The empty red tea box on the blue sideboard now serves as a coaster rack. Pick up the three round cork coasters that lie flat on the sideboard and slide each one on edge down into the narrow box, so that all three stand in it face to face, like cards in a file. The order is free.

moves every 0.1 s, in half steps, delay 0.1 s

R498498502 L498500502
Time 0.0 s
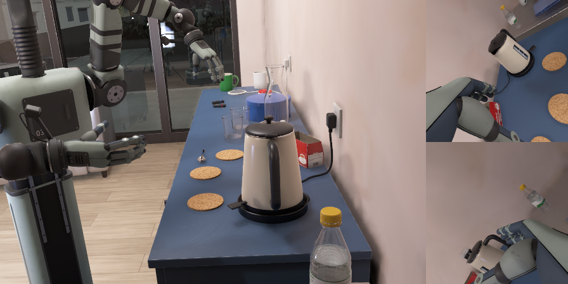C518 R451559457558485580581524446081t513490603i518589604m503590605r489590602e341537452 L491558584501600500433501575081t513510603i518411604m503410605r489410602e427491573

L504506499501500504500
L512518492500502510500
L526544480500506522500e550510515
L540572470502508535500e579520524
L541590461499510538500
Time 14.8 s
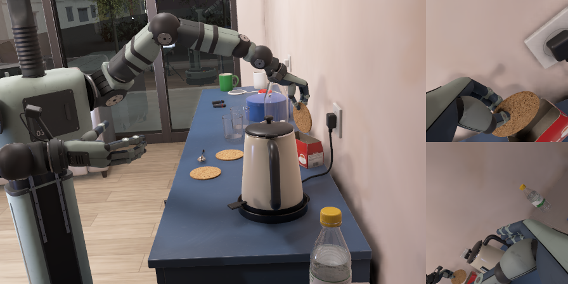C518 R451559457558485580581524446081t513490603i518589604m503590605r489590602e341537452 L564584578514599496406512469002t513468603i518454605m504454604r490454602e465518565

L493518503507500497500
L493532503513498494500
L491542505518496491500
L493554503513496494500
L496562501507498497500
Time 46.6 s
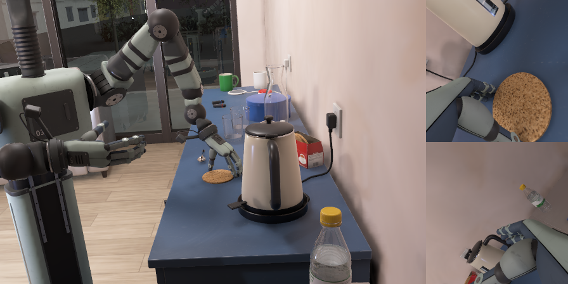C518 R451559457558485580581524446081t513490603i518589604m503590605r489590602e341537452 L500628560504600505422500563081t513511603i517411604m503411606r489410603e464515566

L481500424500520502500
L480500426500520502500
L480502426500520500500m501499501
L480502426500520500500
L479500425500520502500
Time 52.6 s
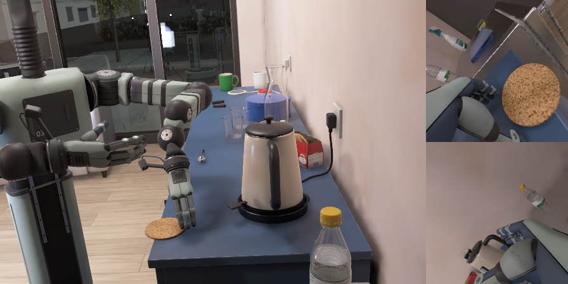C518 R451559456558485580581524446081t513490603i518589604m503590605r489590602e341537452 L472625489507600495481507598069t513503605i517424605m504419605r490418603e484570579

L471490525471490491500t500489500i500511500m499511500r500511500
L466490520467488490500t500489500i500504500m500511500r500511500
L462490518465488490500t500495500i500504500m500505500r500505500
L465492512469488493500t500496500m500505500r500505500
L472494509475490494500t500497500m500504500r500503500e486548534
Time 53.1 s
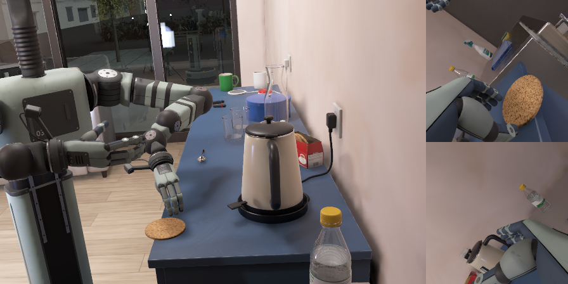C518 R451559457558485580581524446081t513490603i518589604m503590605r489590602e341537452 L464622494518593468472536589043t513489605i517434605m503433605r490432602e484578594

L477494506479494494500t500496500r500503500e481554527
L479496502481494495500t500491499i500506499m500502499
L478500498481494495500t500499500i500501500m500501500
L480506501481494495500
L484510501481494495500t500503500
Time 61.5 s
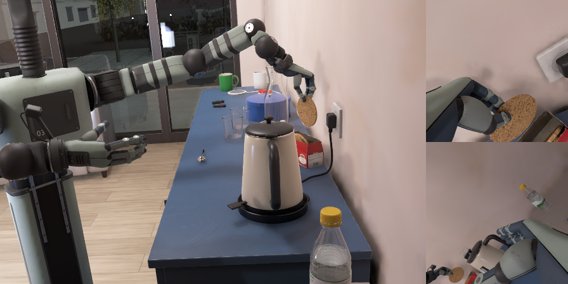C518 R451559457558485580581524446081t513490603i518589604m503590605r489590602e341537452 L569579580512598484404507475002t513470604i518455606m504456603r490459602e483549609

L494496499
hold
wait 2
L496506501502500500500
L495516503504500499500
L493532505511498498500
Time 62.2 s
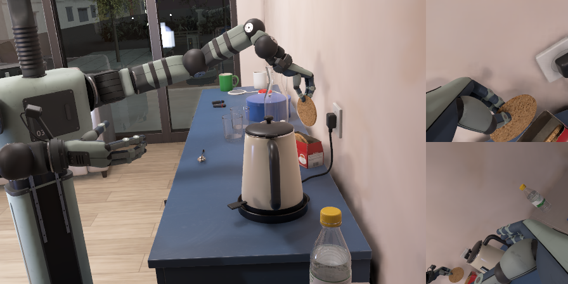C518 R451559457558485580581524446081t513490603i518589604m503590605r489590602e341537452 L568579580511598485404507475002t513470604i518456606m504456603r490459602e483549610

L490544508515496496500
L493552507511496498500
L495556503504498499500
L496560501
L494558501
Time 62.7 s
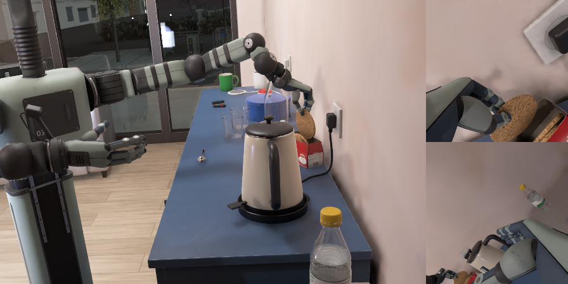C518 R451559457558485580581524446081t513490603i518589604m503590605r489590602e341537452 L568592581513599494404511473002t513470604i518456606m504456603r490459602e482555613

L494552501500500500500
L496544499
L496530499
L496518501
L496506501
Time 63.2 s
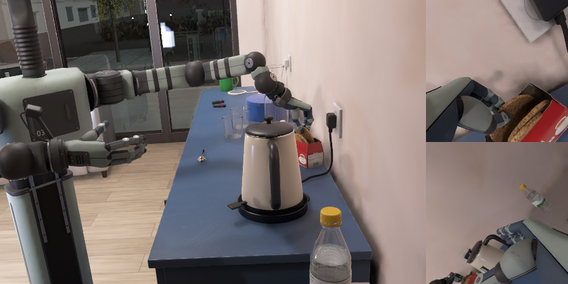C518 R451559457558485580581524446081t513490603i518589604m503590605r489590602e341537452 L567605581513599494404511473002t513470604i518456606m504456603r490459602e482560616

hold
hold
L496500499
L496504499
L496506499
L496508501e502512498
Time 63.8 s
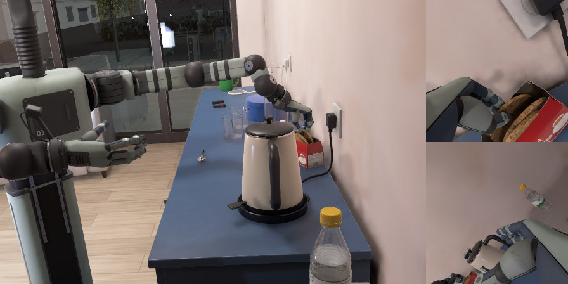C518 R451559457558485580581524446081t513490603i518589604m503590605r489590602e341537452 L567607581513599494404511473002t513470604i518456606m504456603r490459602e482560616

L496508501
L496496501
Lt500488496i499508497
hold
hold
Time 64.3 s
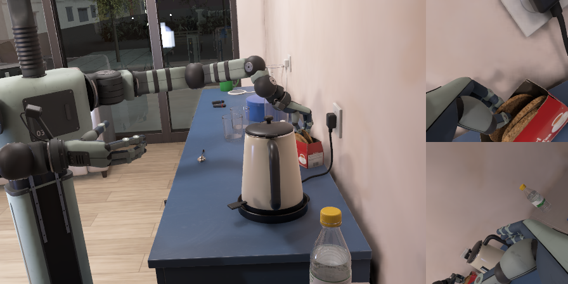C518 R451559457558485580581524446081t513490603i518589604m503590605r489590602e341537452 L567608581513599494404511473002t513471604i518456605m504456603r490459602e482561617

hold
hold
L500498500t500492498i500505498r500501499
Lt500498500i500501500m500501500r500501500
L500496500t500501500i500499500m500499500r500499500
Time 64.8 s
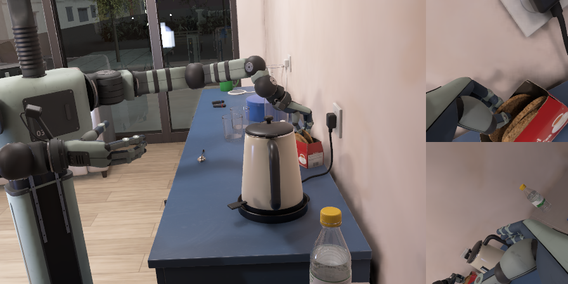C518 R451559457558485580581524446081t513490603i518589604m503590605r489590602e341537452 L567608581513599494404511473002t513471604i517456606m504456603r490459602e482561616

L500492502
L498488502t500501500i500499500m500498500r500498500
L494484501i500499500m500498500r500498500
L492478499t500503499i500497499m500497500r500497500
L494470499
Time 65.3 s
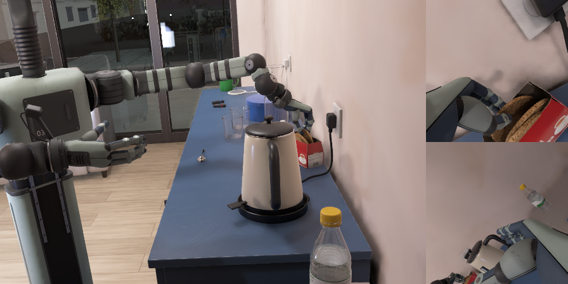C518 R451559457558485580581524446081t513490603i518589604m503590605r489590602e341537452 L567605581513599494404511473006t513473605i517454606m504454603r490457602e482561616

L494468499t500502500i500496500m500497501r500496500
L496468499t500500501i500495501m500497502r500493500
L496472499t500499501m500496502r500493500
L498476500i500498500m499497501
hold
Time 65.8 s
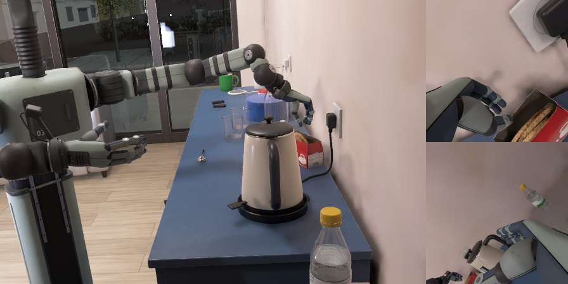C518 R451559457558485580581524446081t513490603i518589604m503590605r489590602e341537452 L567598581513599494404511473013t513474605i517448606m504449605r490449602e482558615

L496494501
hold
hold
L493492505494504499500t500501500i500499500m500498501r500499500
L488484512488510498500t500504500i500495500m500495501r500495500
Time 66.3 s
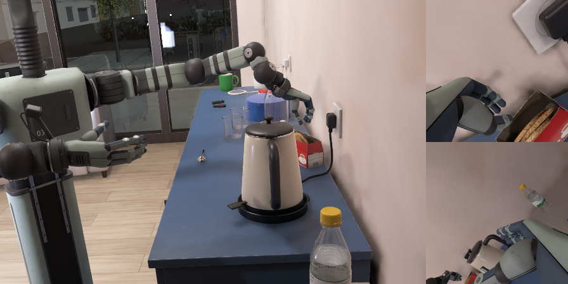C518 R451559457558485580581524446081t513490603i518589604m503590605r489590602e341537452 L567597581513599493404511474013t513474605i517448605m503448605r490448602e482558615

L476476530477518494500t500508500i500492500m500492500r500492500
L465470547467526492500t500510500i500490500m500490500r500490500
L453466561461530489500t500511500i500489500m500489500r500489500
L445464570457530489500t500512500i500489500m500488500r500489500
L438464578457528489500t500512500i500489500m500488500r500488500
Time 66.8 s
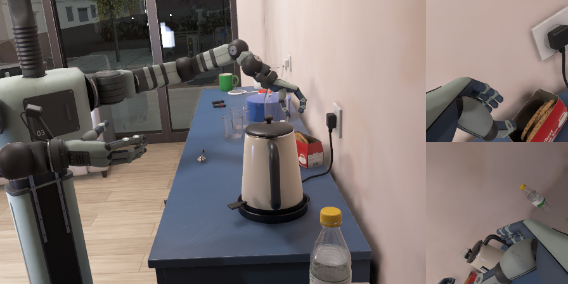C518 R451559457558485580581524446081t513490603i518589604m503590605r489590602e341537452 L559590591516592465401514491037t513485605i517435606m503435606r490435602e471558637

L437466582461520489500t500512500i500489500m500489500r500488500
L447472570475496492500t500512500i500488500m500489500r500488500
L462480552493474495500t500512500i500489500m500489500r500490500
L482492523506464499500t500511499i500492500m500489500r500492500
L498500502514466502500t500508498i500492498m500491499r500491500
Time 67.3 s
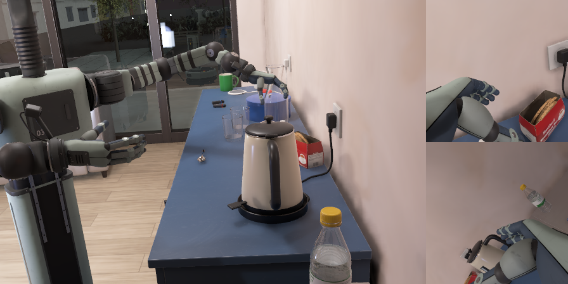C518 R451559457558485580581524446081t513490603i518589604m503590605r489590602e341537452 L547583608525581447403520485074t513504605i518417606m503418606r489417602e449560657

L503506492514476502500r500494500
L503506494508484501500t500503499i500497499r500496500
L500502500504492501500
hold
hold
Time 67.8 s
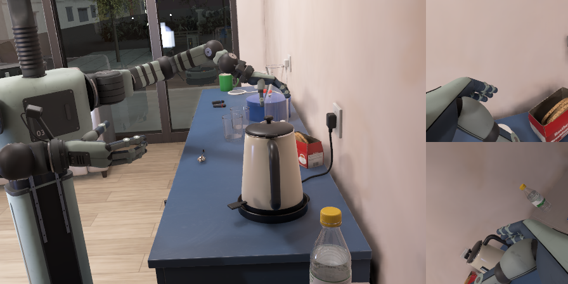C518 R451559457558485580581524446081t513490603i518589604m503590605r489590602e341537452 L548585608532586459407520471081t513511603i518412604m503411605r489410602e451559655

hold
hold
hold
L498500498
hold
hold
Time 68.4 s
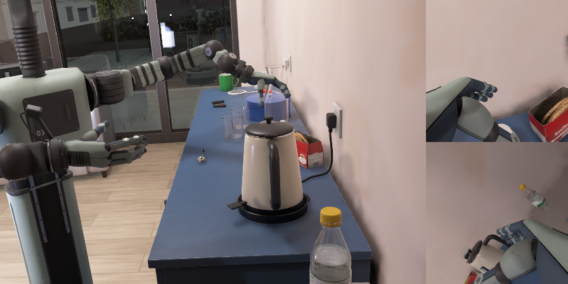C518 R451559457558485580581524446081t513490603i518589604m503590605r489590602e341537452 L548585608531586459407520471081t513511603i518411604m503411605r489410602e452559655

hold
hold
hold
hold
hold
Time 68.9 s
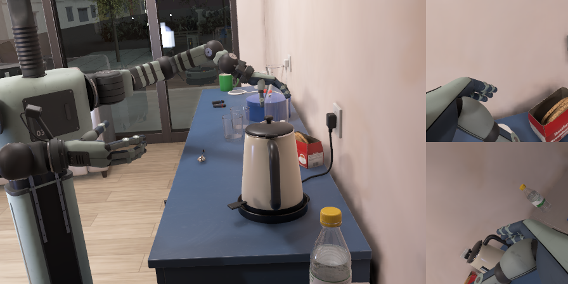C518 R451559457558485580581524446081t513490603i518589604m503590605r489590602e341537452 L548585607531586459407520471081t513511603i518411604m503411605r489410602e452559655

hold
hold
hold
hold
hold
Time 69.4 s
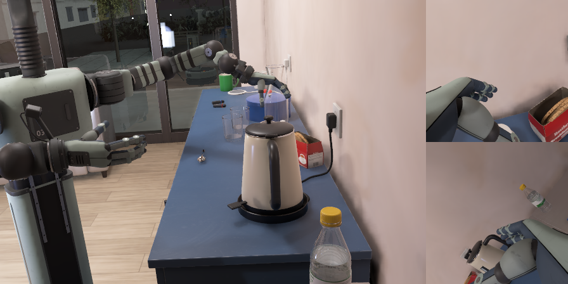C518 R451559457558485580581524446081t513490603i518589604m503590605r489590602e341537452 L548585607531586459407520471081t513511603i518411604m503411605r489410602e452559655

done
